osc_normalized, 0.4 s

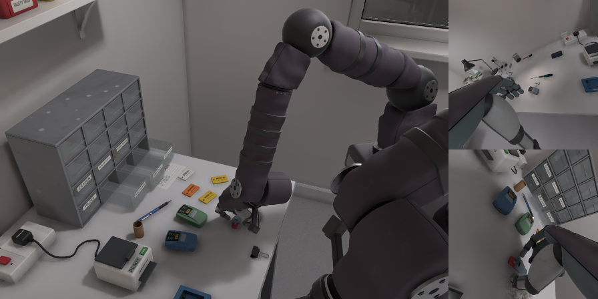R 498 -192 771, -19 -29 -94, 84 -55 0, 21, tips 15 16 140, 15 68 140, 6 35 80, -9 32 70, -22 32 63. L 582 357 1092, 0 0 -100, -100 0 0, 114, tips 15 24 137, 21 -109 141, 4 -109 141, -13 -110 136, -28 -111 118. Camera 682 563 1605, -15 -79 -60, -98 19 0

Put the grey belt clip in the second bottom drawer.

[0.000, 0.000, 0.000, 0.000, 0.000, 0.000, 0.75, 0.000, 0.027, 0.002, -0.002, -0.029, 0.001, 0.000, 0.000, 0.000, 0.000, 0.000, 0.000, 0.000, 0.000, 0.000, 0.000, 0.000, 0.000, 0.000, 0.000, 0.000, -1.00, 0.000, 0.000, 0.000, 0.000, 0.000, 0.000, 0.000, 0.000, 0.000, 0.000, 0.000, 0.000, 0.000, 0.000, 0.000]
